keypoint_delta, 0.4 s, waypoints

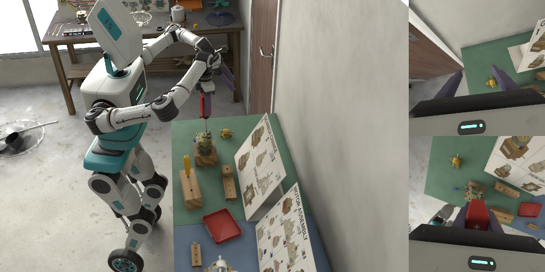R -44 1140 1586, -2 100 0, 33 1 -94, 42. L 90 1177 1858, 53 85 -1, -3 0 -100, 90. Base. Camera 1456, -3 63 77, 100 4 0

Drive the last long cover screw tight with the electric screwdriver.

R516515487504500489498500508 L499500500 B500500500
